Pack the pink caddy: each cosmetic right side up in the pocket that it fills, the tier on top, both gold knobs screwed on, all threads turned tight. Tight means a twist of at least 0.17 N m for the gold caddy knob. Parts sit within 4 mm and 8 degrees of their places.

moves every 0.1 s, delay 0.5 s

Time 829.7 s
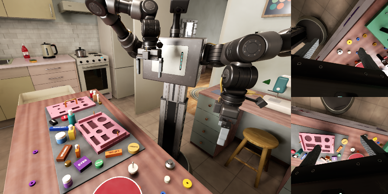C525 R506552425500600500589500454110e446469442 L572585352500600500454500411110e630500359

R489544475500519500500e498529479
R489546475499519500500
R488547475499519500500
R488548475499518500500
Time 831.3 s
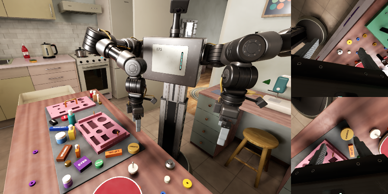C525 R490613391500600500521500402075e444517420 L572585352500600500454500411110e630500359

hold
R500502500
R500500500500500500500
hold
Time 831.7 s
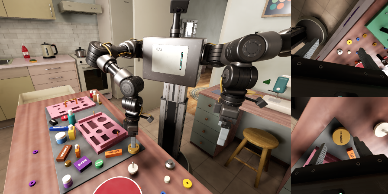C525 R487628386500600501507501400075e446527418 L572585352500600500454500411110e630500359

hold
R501501500
R501504500
R501508501
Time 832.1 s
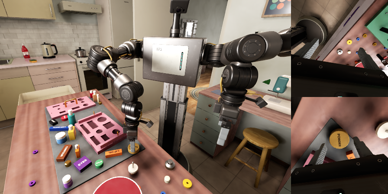C525 R487632385500600500505500400075e447530418 L572585352500600500454500411110e630500359

R501511501
R500511500
R500509500
R500505500
hold
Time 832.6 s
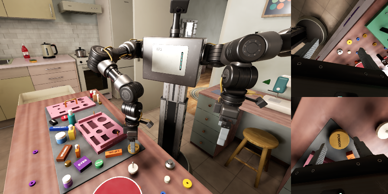C525 R487633385500600500505500400075e447531418 L572585352500600500454500411110e630500359

hold
R500500500500500500480
hold
hold
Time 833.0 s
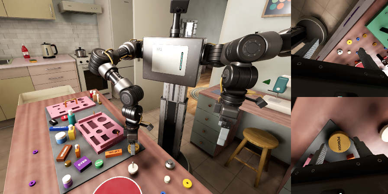C525 R487637385500600500505500400075e448534417 L572585352500600500454500411110e630500359

hold
R499499501
R499494501
R499486501500501500496
R497474504500502500500
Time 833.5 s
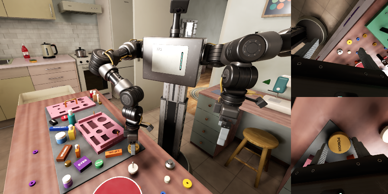C525 R487638385500600500505500400061e448535417 L572585352500600500454500411110e630500359

R492464509500503500500
R482460518500506500500
R473463527500509500500
R466472534501511500500
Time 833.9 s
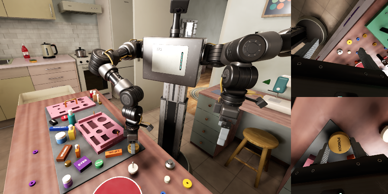C525 R487636385500600500505500400058e447533418 L572585352500600500454500411110e630500359

R463480538501512500500
R461488540501513500500
R460493541500514500500
R460498541500514500500
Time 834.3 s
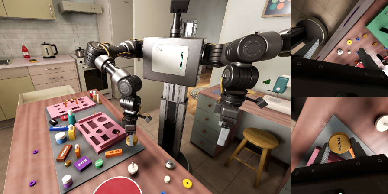C525 R483623390500600499499499400058e437522423 L572585352500600500454500411110e630500359

R460501541501514500500
R460505541501513500500
R461508540500513500500e466503545
R462511540500513500500
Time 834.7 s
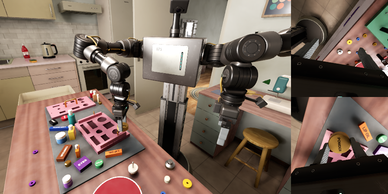C525 R470615403500600500484500401058e425518432 L572585352500600500454500411110e630500359

R461512540500514500500
R462517540501513500500
R464519537501512500500
R471521530500510501500
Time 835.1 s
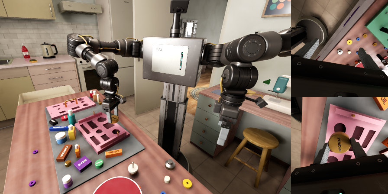C525 R454615419500600500466500406058e409519449 L572585352500600500454500411110e630500359

R478521523500508501500
R487518514
R494513506500502500500
R498507501
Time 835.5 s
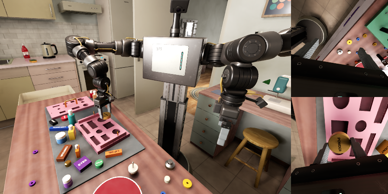C525 R437622437500600500447500415058e395524473 L572585352500600500454500411110e630500359

R500503500
hold
hold
hold
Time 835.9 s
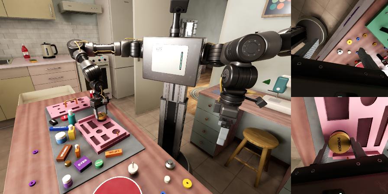C525 R429629445500600500440500420058e393529482 L572585352500600500454500411110e630500359

R501501500
R501503500
R501506500
R500507500
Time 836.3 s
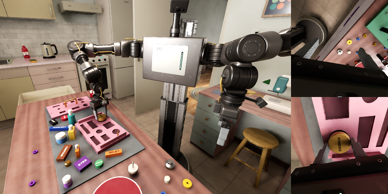C525 R429631445500600500439500420058e392530482 L572585352500600500454500411110e630500359

R500507500
R500506500
hold
hold
R500500500
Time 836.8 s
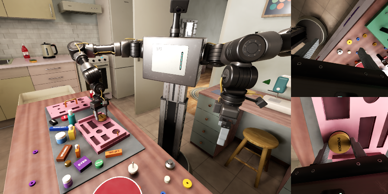C525 R429632445500600500439500420058e393532482 L572585352500600500454500411110e630500359

hold
hold
R500501500500500500510
hold
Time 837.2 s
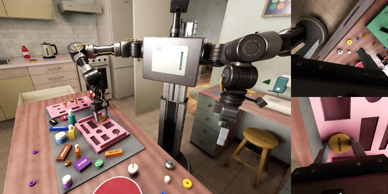C525 R429634445500600500439500420058e393533481 L572585352500600500454500411110e630500359

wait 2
R500496500
R500489500e500491500
R502482494500501500484e500485494
R505478482500502500500
R509479466500503500500
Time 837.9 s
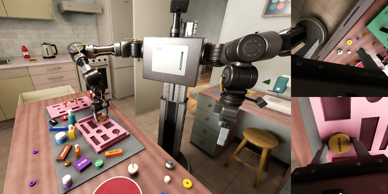C525 R429635445500600500439500420068e393533481 L572585352500600500454500411110e630500359

R512483452500504500500
R513488444500505500500
R514491441500505500500
R515494442500505500500
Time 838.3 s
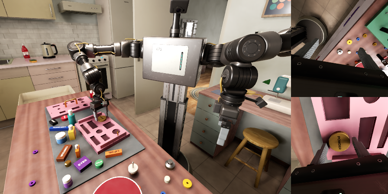C525 R430630444500600500439500421068e393528479 L572585352500600500454500411110e630500359

R515497442500505500500
R515499442500505500500e531500455
R515500441499505500500e534501457
R515502441499505500500e537502458
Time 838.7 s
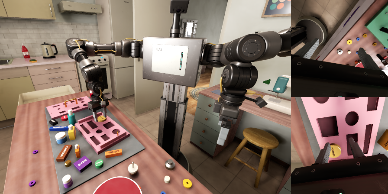C525 R433624428500600500435500424052e398525467 L572585352500600500454500411110e630500359

R514504441499505501500e541507459
R514506442499505501500
R514510444499505500500
R513512447499505500500
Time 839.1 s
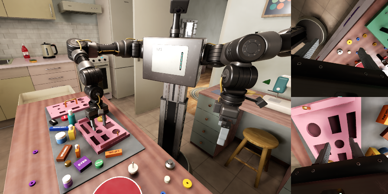C525 R439623405500600501430501429052e409525448 L572585352500600500454500411110e630500359

R510515455500504500500
R507516468500503501500
R504515482
R500510493
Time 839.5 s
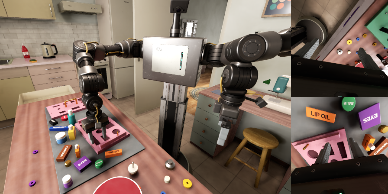C525 R445624381500600500425500434052e425527431 L572585352500600500454500411110e630500359

R499506499499500500500
R498501500
hold
hold
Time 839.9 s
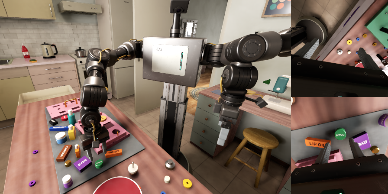C525 R449630363501600501421501439052e445535419 L572585352500600500454500411110e630500359

R501502500
R501504500
R501508500
R500510500
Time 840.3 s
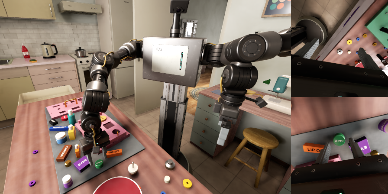C525 R450632361500600500421500439052e448538417 L572585352500600500454500411110e630500359

R500511500
R500509500
hold
hold
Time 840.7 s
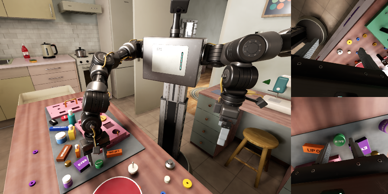C525 R450633361500600500421500439052e449539417 L572585352500600500454500411110e630500359

R500500500
R500500500500500500480
hold
hold
